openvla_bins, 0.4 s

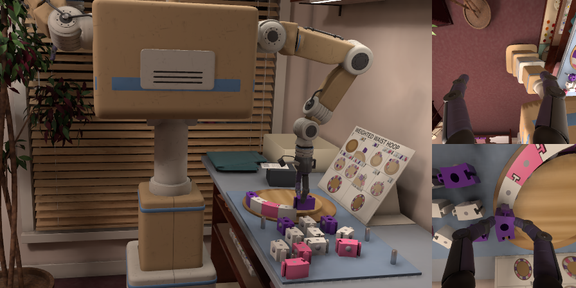R 286 179 1581, -3 97 25, -9 -25 96, 27, tips 0 -21 145, 0 23 146. L -459 -286 1538, -4 97 23, 98 -1 21, 126, tips 0 75 146, 0 -74 147. Base. Camera 1390, 4 -97 -23

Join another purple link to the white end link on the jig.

127 136 130 128 130 129 26 128 128 128 128 128 128 128 128 128 128 128 128 255 128 128 128 128 128 128 128 128 128
